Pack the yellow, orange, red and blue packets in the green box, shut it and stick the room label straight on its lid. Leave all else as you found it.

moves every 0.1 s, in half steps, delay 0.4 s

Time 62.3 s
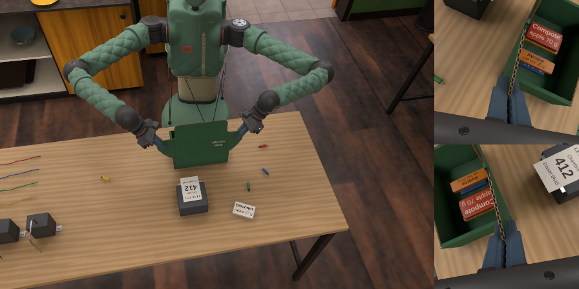C555 R456818465559581496494500400002e347804562 L531818479446580474457500590003e641813582

R508496515500540500500 L486496512502460500500
R508498515500540500500 L486496510502462500500
R508498515500538500500 L484496509500462500500
R510498514500538500500 L484496509500462500500
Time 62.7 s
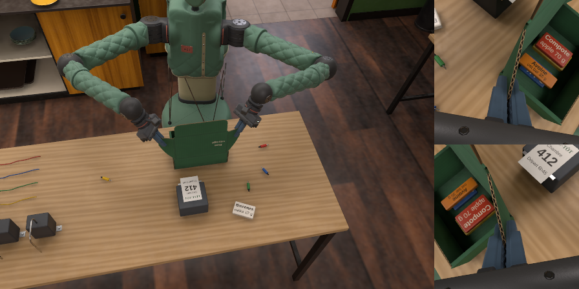C555 R457818468555581479465500406002e340800568 L530818482456580459432500574003e643809586

R510498514500538500500 L484496509502462500500
R510498512500538500500 L484496509502462500500
R512498510500538500500e523466494 L483498507500462500500
R512498510500538500500 L483498505500462500500
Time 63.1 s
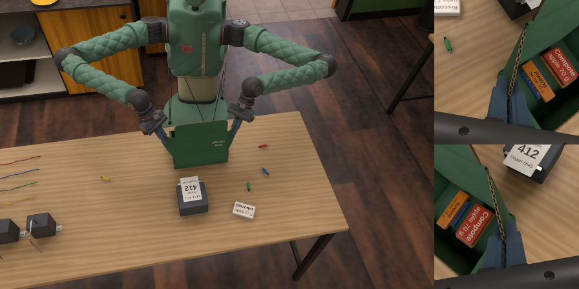C555 R458818471547581464440500420002e338794571 L527818484469580449414500551003e642805585

R512498510500538500500 L483496505500462500500e463476469
R512498510500538500500 L483496503502462500500e461476469
R513498508500538500500 L484496501502462500500
R515498507500538500500 L484496501500460500500
